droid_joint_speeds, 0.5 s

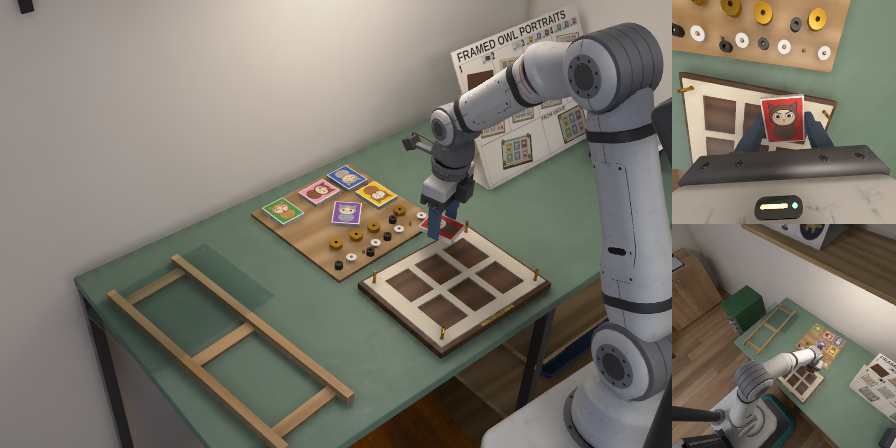R joints 5 19 116 -1 42 -24, 524 -45 83, 4 -1 -100, 32 -95 2, 55. Torso joints 508. Base. Camera -319 810 1032, 63 -46 -63, -58 -81 0

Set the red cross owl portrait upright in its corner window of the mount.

[0.13, -0.06, 0.21, -0.04, -0.14, 0.36, 0.60, 0.000, 0.000, 0.000, 0.000]
